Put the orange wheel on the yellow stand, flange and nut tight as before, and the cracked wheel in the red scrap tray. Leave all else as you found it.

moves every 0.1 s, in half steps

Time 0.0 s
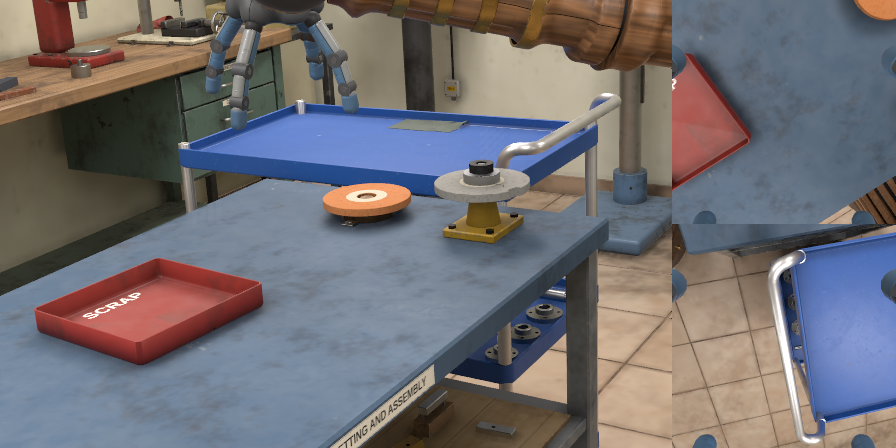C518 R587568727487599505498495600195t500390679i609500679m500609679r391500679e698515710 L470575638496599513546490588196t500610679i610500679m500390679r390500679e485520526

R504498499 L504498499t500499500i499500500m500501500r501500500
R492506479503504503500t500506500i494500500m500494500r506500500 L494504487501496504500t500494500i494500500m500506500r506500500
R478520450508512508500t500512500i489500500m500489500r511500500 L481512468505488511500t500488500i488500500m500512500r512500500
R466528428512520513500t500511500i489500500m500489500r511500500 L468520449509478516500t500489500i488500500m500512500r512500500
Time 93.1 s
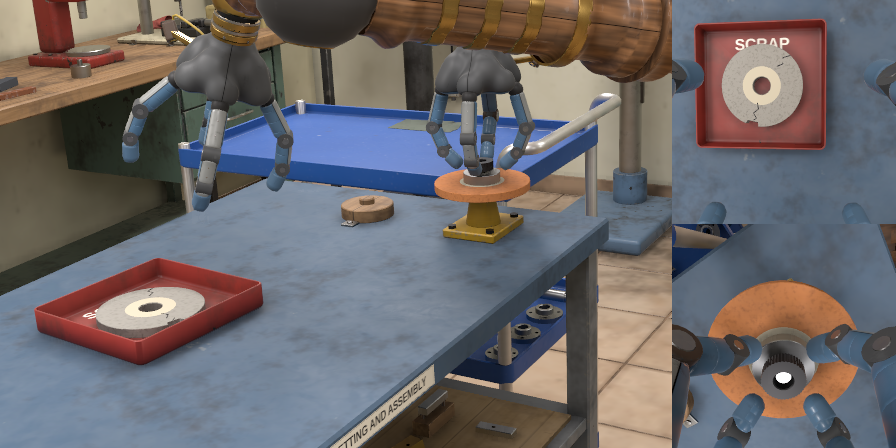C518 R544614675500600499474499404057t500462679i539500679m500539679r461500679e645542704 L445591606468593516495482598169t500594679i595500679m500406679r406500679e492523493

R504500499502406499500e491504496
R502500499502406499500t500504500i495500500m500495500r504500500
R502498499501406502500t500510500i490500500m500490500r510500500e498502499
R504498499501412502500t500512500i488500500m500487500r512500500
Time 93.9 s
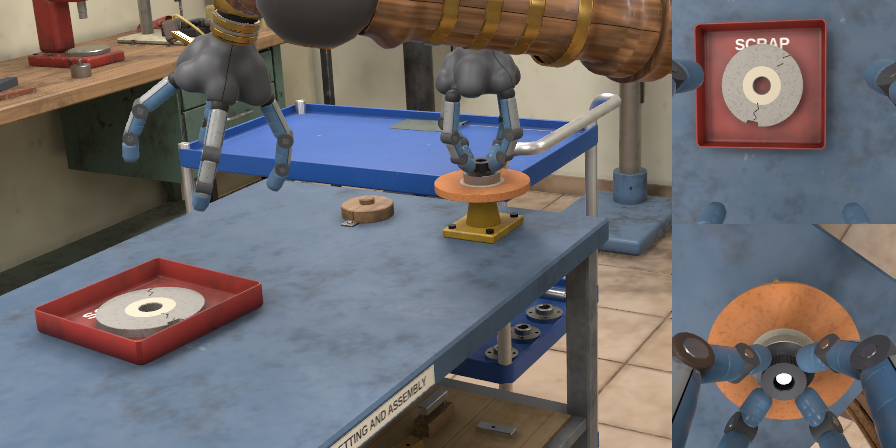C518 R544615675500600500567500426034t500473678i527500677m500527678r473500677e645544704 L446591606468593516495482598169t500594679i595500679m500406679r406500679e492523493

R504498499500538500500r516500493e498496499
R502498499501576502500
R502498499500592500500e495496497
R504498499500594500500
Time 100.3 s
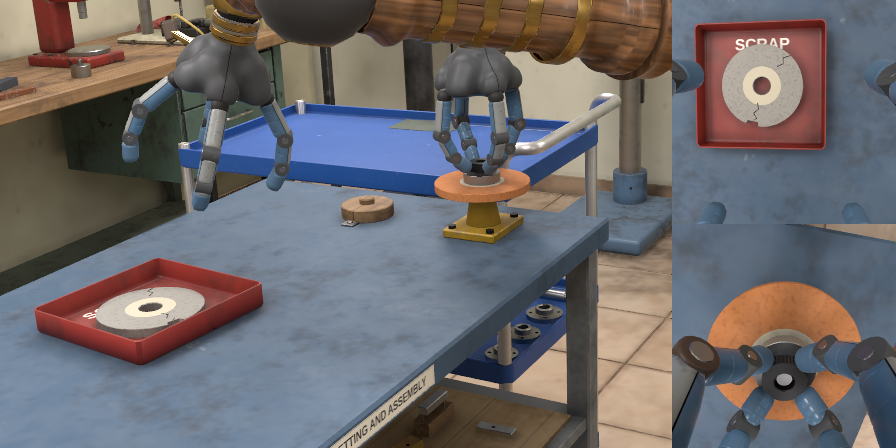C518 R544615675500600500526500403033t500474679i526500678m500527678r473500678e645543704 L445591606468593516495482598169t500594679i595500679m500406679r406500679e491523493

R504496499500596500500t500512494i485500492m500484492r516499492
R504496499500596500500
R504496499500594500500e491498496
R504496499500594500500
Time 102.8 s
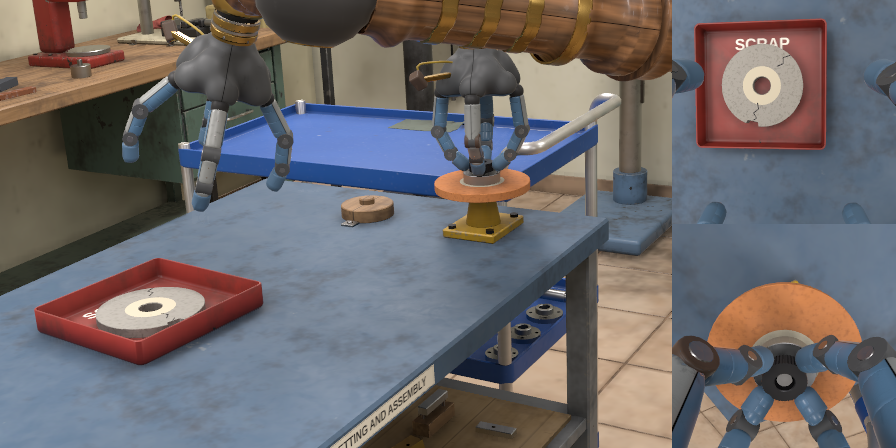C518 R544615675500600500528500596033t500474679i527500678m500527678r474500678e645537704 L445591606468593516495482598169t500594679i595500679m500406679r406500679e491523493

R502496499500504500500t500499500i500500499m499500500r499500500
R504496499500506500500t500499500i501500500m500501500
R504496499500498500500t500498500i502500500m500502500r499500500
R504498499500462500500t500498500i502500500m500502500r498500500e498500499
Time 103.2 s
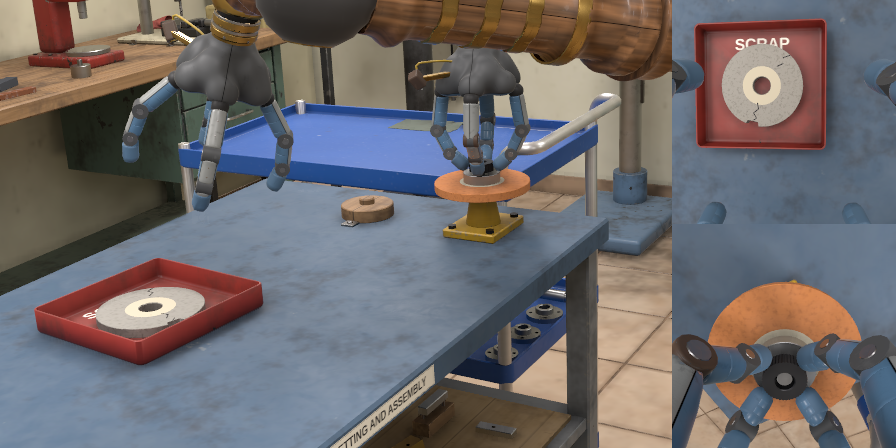C518 R544615675500600500530500596037t500472679i528500679m500529679r472500679e645537704 L445591606468593516495482598169t500594679i595500679m500406679r406500679e491523493

R504498499500426500500t500494500i506500500m500506500r494500500
R502498499500408500500t500490500i510500500m500509500r490500500e493510498
R502500501500404500500i508500500
R502498499500406500500e493510498
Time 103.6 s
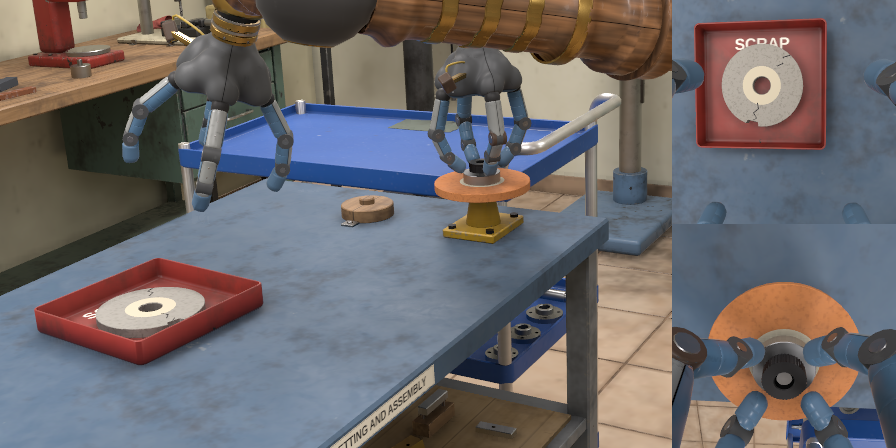C518 R544615675500600500467500594054t500463679i536500678m500536679r464500678e645539704 L446591606468593516495482598169t500594679i595500679m500406679r406500679e491523493

R504498499500406500500i502500500
R502498499501406502500e493508498
R502500499501406502500
R504498499500406500500e493508498
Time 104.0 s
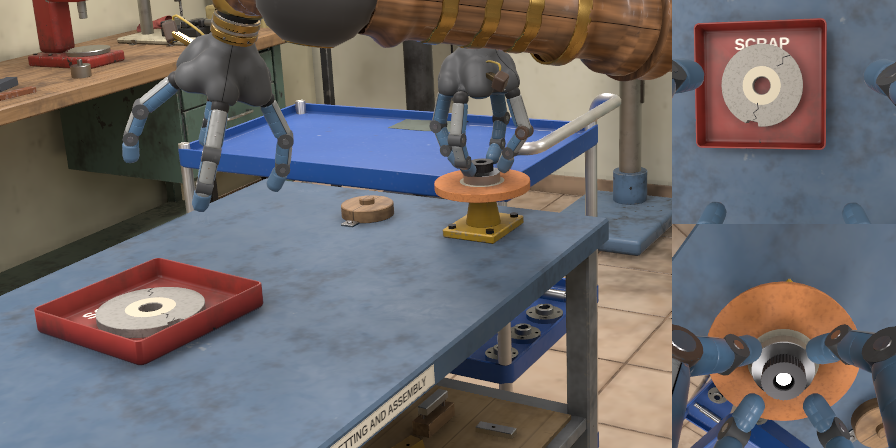C518 R544615675500600500413500549057t500462679i538500678m500538679r462500679e645540704 L446591606468593516495482598169t500594679i595500679m500406679r406500679e491523493

R504498499500406500500
R502498499500406500500e491506496
R504500499500406500500
R504498499500406500500e498506499
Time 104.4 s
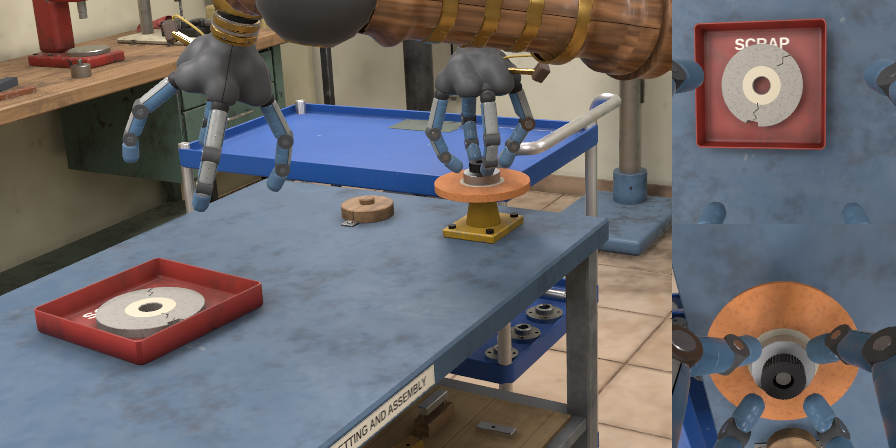C518 R544615675500600500402500478057t500462679i538500678m500538679r462500679e645541704 L445591606468593516495482598169t500594679i595500679m500406679r406500679e491523493

R504498499500406500500
R502496499500406500500e495502497
R502498499500406500500
R502498499502406501500e493508498
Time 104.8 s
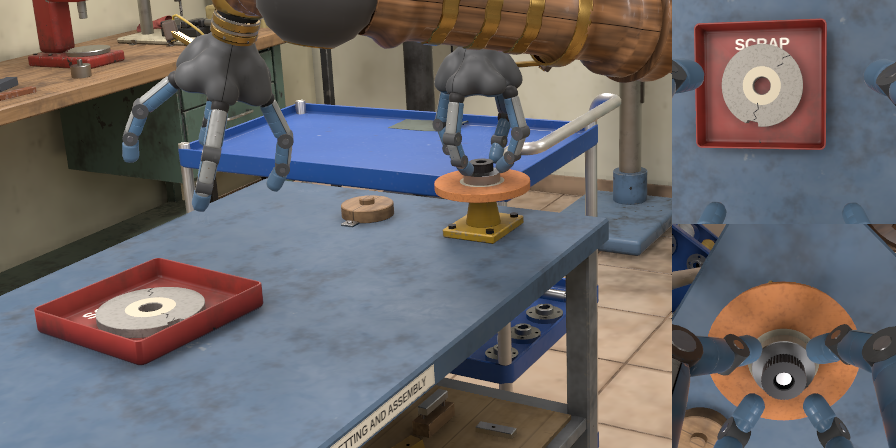C518 R544615675500600500441500419057t500462679i538500678m500538679r462500679e645542704 L446591606468593516495482598169t500594679i595500679m500406679r406500679e492523493

R502500499501406502500
R504498499500406500500e498504499
R504500499500406500500
R502498499500404500500t500505500i496500500m500496500r504500500e495500497
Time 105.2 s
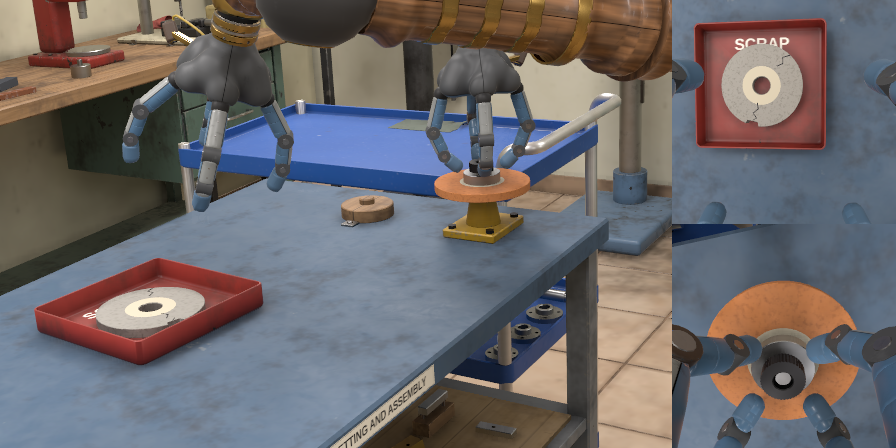C518 R544615675500600500509500400057t500462679i538500678m500538679r462500679e645544704 L446591606468593516495482598169t500594679i595500679m500406679r406500679e491523493

R502498501500406500500t500510500i491500500m500490500r510500500
R504496499501412502500t500512500i489500500m500488500r512500500
R504498499501444502500t500502500i495500500m500495500r505500500
R504498499500478500500t500505498i494500498m500494498r506500498
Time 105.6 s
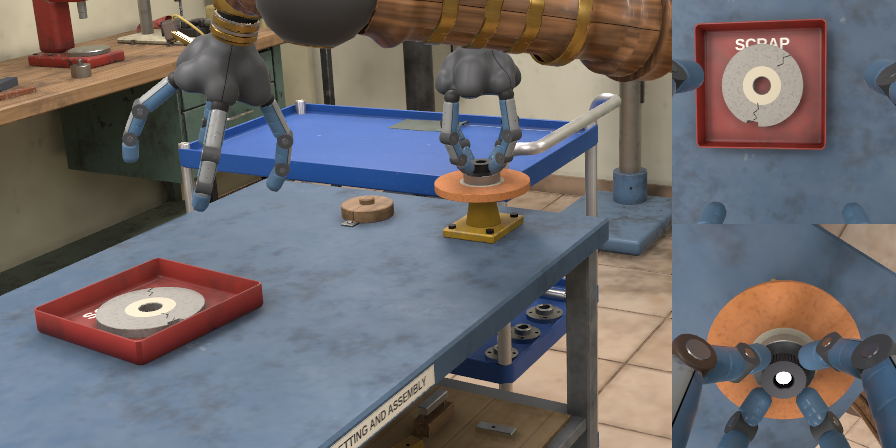C518 R544615675500600500564500424037t500472679i529500679m500528679r471500679e645545704 L445591606468593516495482598169t500594679i595500679m500406679r406500679e491523493

R502498499500492500500t500508496i490500495m500490495r510500495e495494497
R502498499500502500500t500514494i483500492m500483492r518500492
R504498499500538500500t500509497i489500496m500489495r511500495
R504498499500576500500t500508497i490499496
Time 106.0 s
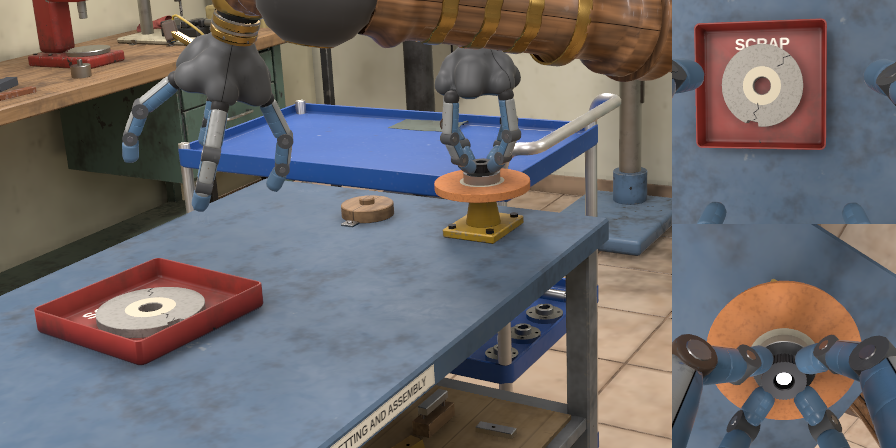C518 R544615675500600500558499418033t500474678i526500677m501526677r474501678e645544704 L445591606468593516495482598169t500594679i595500679m500406679r406500679e491523493

R504498499502592499500t500509496i488500495m499488495r511499495e495496497
R504498499500596500500t500511495i487500494m499486494r513499494
R504498499500596500500t500512494i485501492m499485492r515499492e498498499
R504498499500594500500
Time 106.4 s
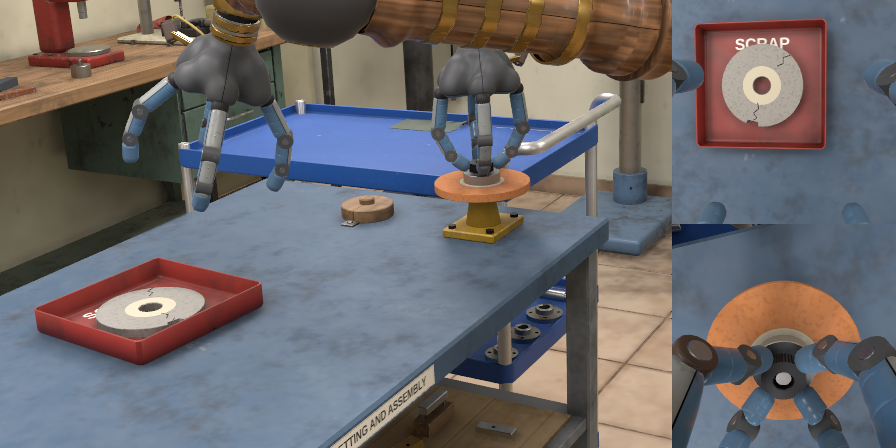C518 R544615675500600500490500401033t500474678i526500677m500526678r474501678e645543704 L445591606468593516495482598169t500594679i595500679m500406679r406500679e491523493

R504498499500594500500i486501493e495496497
R504498499500596500500i486500493
R502498499500596500500e495498497
R502498499500594500500
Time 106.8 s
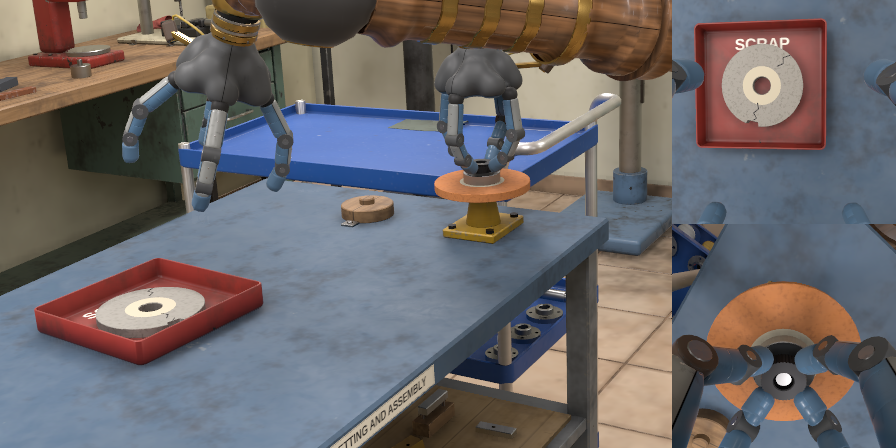C518 R544615675500600500426500433032t500474678i526500677m500526677r474501678e645542704 L445591606468593516495482598169t500594679i595500679m500406679r406500679e491523493

R504498499500594500500e495496497
R504498499500594500500
R504498499501594502500e498496499
R504498499501594502500
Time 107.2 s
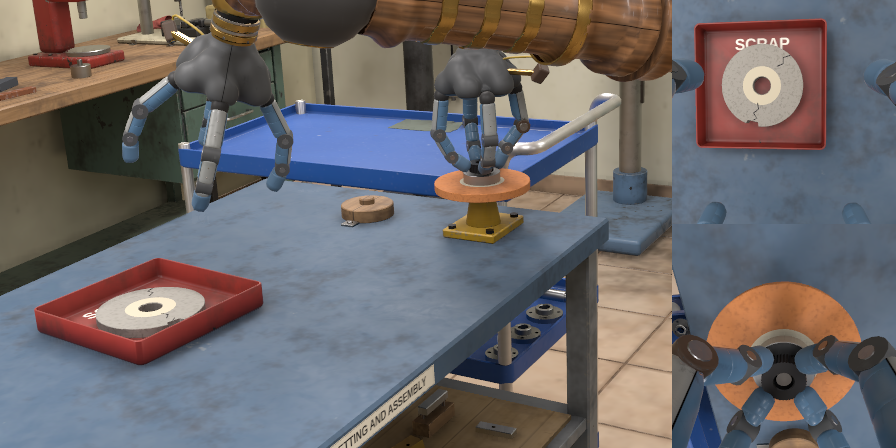C518 R544615675500600500400500498032t500474678i526500677m500526677r474501678e645541704 L445591606468593516495482598169t500594679i595500679m500406679r406500679e491523493

R504498499498594501500e498498499
R504498499498596501500
R504498499500596500500e495496497
R504498499500594500500i486501493r515498493
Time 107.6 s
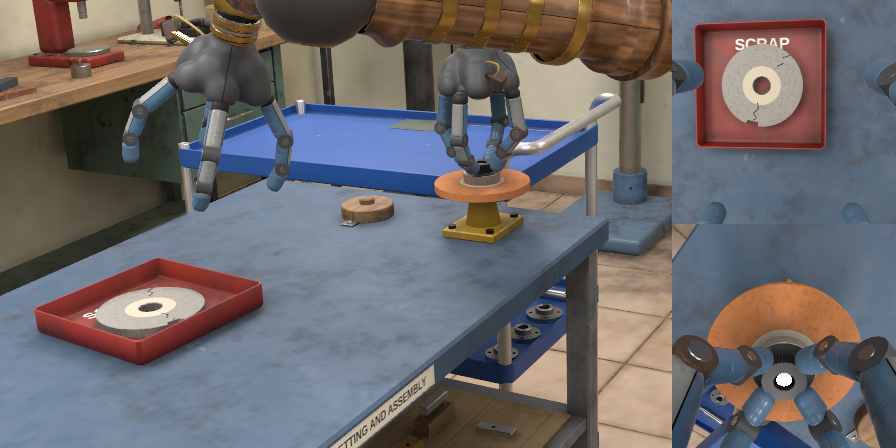C518 R544615675500600500424500565032t500474678i526500677m500526677r474501677e645540704 L445591606468593516495482598169t500594679i595500679m500406679r406500679e491523493

R502498499500594500500e495496497
R502498499500594500500
R504498499500594500500e495494497
R504498499501594502500
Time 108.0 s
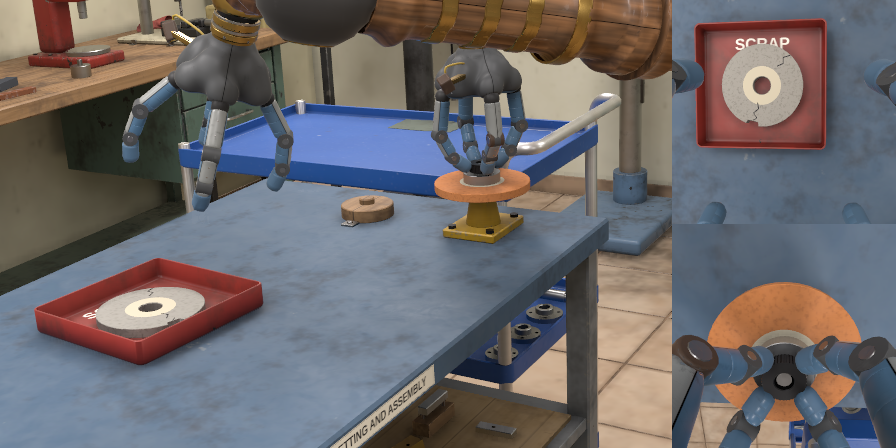C518 R544615675500600500486500599032t500474678i526501677m500526677r474501678e645538704 L446591606468593516495482598169t500594679i595500679m500406679r406500679e491523493

R504498499501588502500e495494497
R504498499500556500500
hold
hold
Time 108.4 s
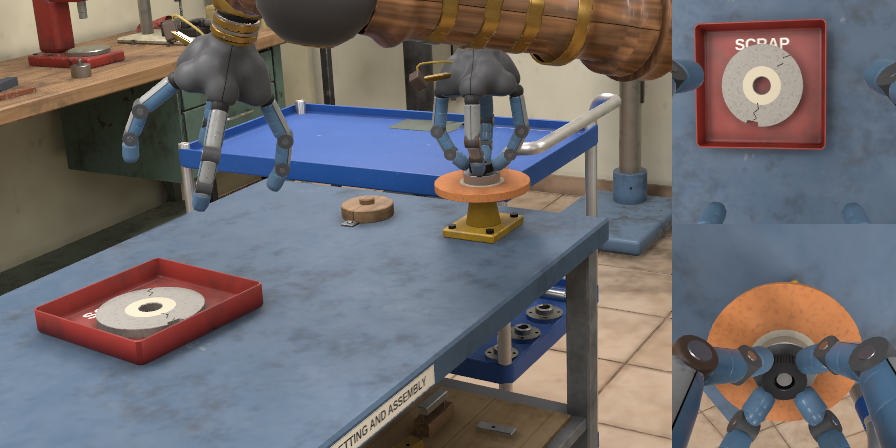C518 R544615675500600500528500596032t500474678i526501677m500526677r474501678e645537704 L445591606468593516495482598169t500594679i595500679m500406679r406500679e491523493

hold
R504498499500502500500t500506498i493500497m499492497r507499497
R504498499500504500500t500501500i499500500m500499500r501500500
R504498499500506500500t500499500i501500500m500501500r499500500
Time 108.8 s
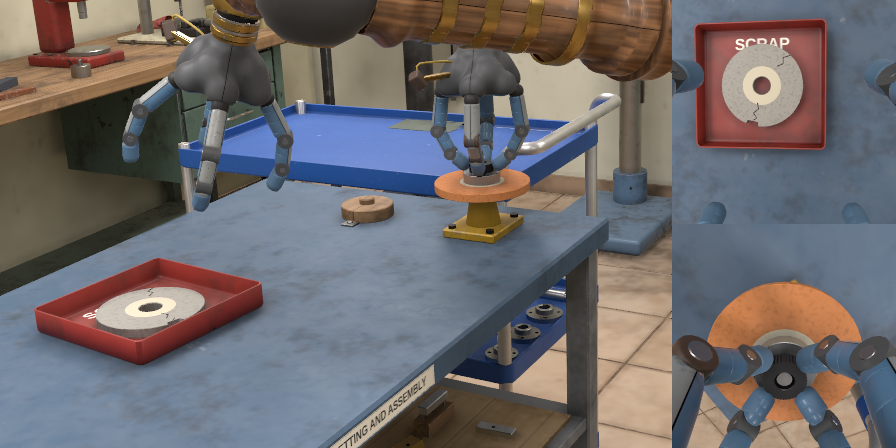C518 R544615675500600500530500596034t500474679i527501678m500527678r474501678e645537704 L445591606468593516495482598169t500594679i595500679m500406679r406500679e491523493

R504498499500498500500t500498500i501500500m500502500r498500500
R502500499500462500500t500498499i502500499m499502499r498500499
R502500499500426500500t500497499i502500499m499502499r497500499e493508498
R504498499500408500500t500491500i509500500m500509500r491499500
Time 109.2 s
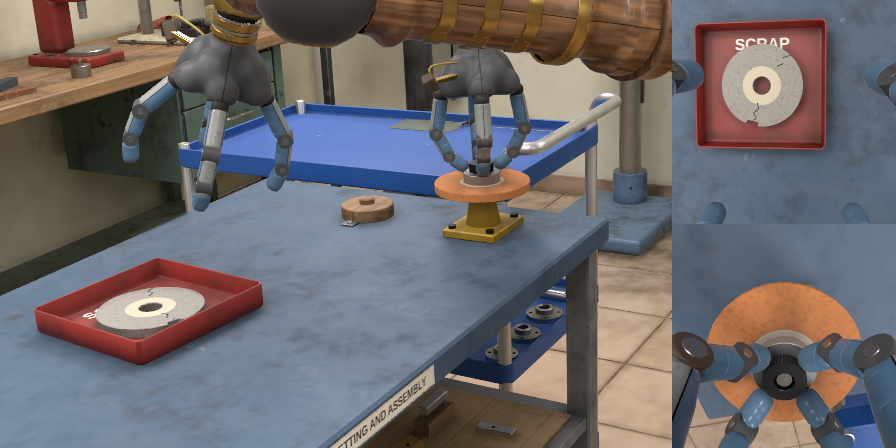C518 R544615675500600500494500600040t500470678i530501677m500530677r471501677e645538704 L445591606468593516495482598169t500594679i595500679m500406679r406500679e491523493

R504498499500404500500t500491501i509500501m500509501r491499501e496512499
R502500499500406500500t500493501
R502498499501406502500i504499501r496500501e493506498
R502498499500404500500
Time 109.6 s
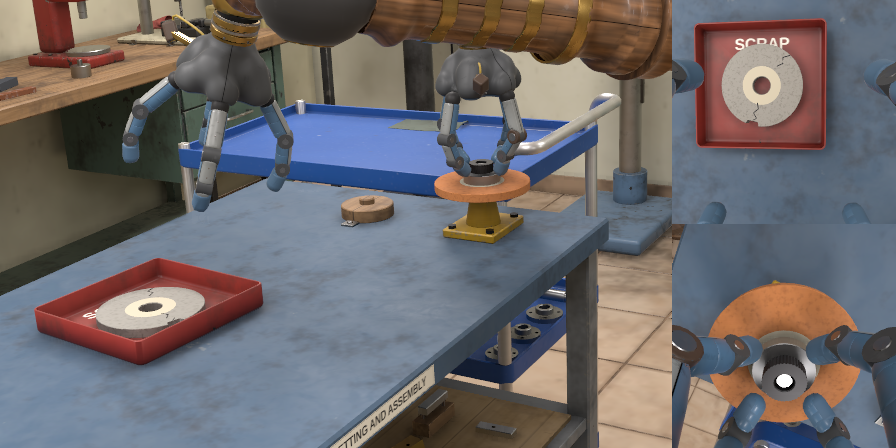C518 R544616675500600500429500570056t500462679i538500678m500538678r462500678e645540704 L446591606468593516495482598169t500594679i595500679m500406679r406500679e491523493

R502496501500406500500t500499500e498506499
R502498499500406500500
R504498499500406500500e493510498
R504498499500406500500
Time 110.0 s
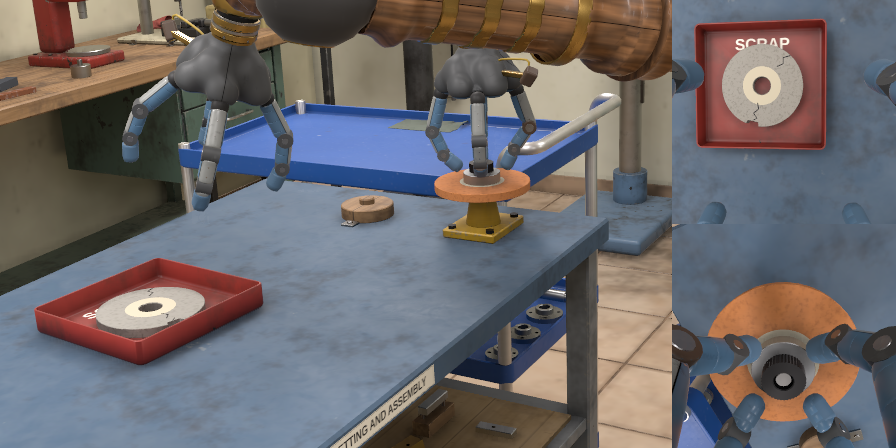C518 R544615675500600500400500505057t500461679i538500678m500538678r462500679e645541704 L445591606468593516495482598169t500594679i595500679m500406679r406500679e491523493

R504498499500406500500e493508498
R504500499500404500500e498504499
R502498499500404500500
R502498499500406500500e498506499
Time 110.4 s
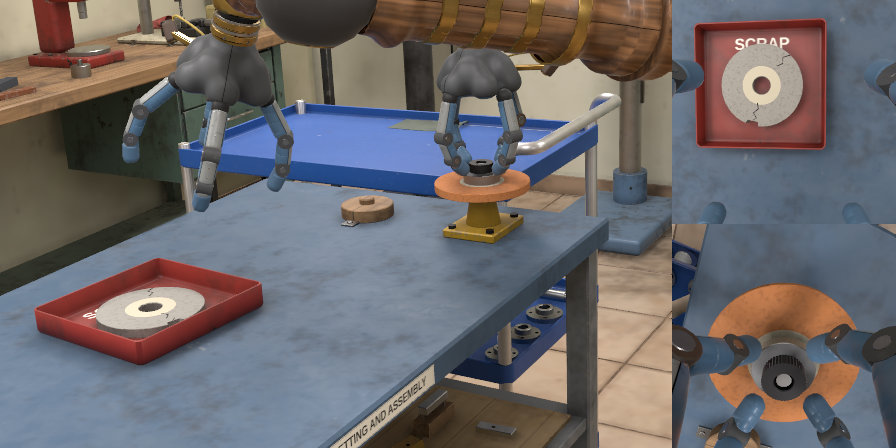C518 R544615675500600500417500444057t500461679i538500678m500538678r462500679e645542704 L446591606468593516495482598169t500594679i595500679m500406679r406500679e491523493

R502498499501406502500
R504498499501406502500e493506498
R504500499500406500500
R502498499502406499500e495502497
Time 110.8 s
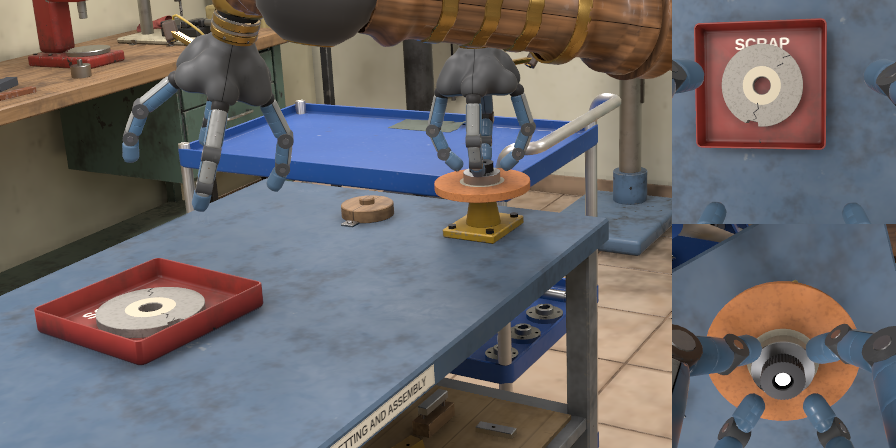C518 R544615675500600500484500401057t500461679i538500678m500538678r462500679e645543704 L446591606468593516495482598169t500594679i595500679m500406679r406500679e491523493

R502498499500406500500t500504500i497500501m500497501r503500501
R504498499500406500500t500510500i491500501m500492501r509500501e498504499
R504500499501412502500t500512500i488500500m500489500r512500500
R504498499501442502500t500503499i495500498m500496498r505500498
